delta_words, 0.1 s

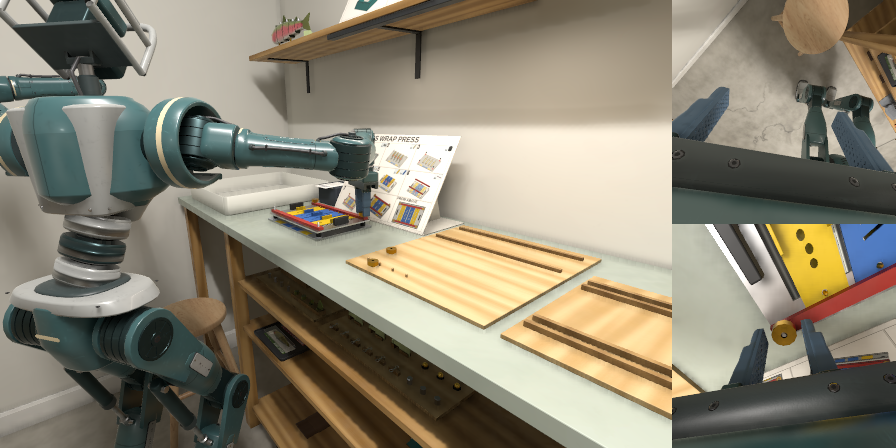R 72 272 1085, 0 100 0, -36 0 93, 37. L -761 92 1246, 0 100 0, 96 0 -29, 110. Base. Camera 327, -1 28 96, 100 3 0

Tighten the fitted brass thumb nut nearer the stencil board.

R right 0 B500500500
